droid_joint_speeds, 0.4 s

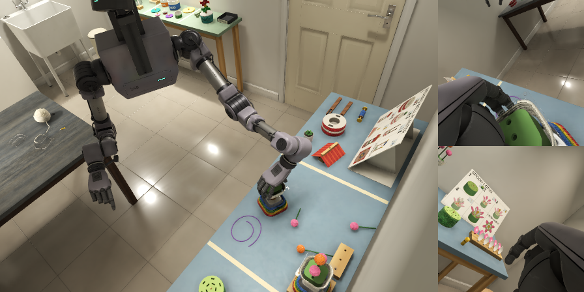R joints -15 10 136 0 -54 0, 449 -306 219, 49 -12 -86, 87 12 48, 32, tips 15 14 125, 23 79 126, 5 43 74, -11 40 66, -27 37 59. L joints 51 14 49 46 -103 -91, 610 311 143, 1 1 -100, -1 100 1, 94, tips 15 15 122, 25 -95 125, 5 -92 125, -15 -94 122, -37 -88 109. Torso joints 514. Base. Camera 1217 -25 1151, -66 16 -73, 37 92 -13

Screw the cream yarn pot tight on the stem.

[0.00, 0.00, 0.00, 0.00, 0.00, 0.00, 0.67, 0.000, 0.000, 0.000, 0.000, 0.000, 0.000, 0.000, 0.000, 0.000, 0.000, 0.000, 0.000, 0.000, 0.000, 0.000, 0.00, 0.00, 0.00, 0.00, 0.00, 0.00, 0.01, 0.005, 0.040, -0.012, 0.002, -0.029, -0.003, 0.000, -0.009, 0.000, 0.000, -0.006, 0.000, -0.001, -0.002, -0.002, 0.000, 0.000, 0.000, 0.000]
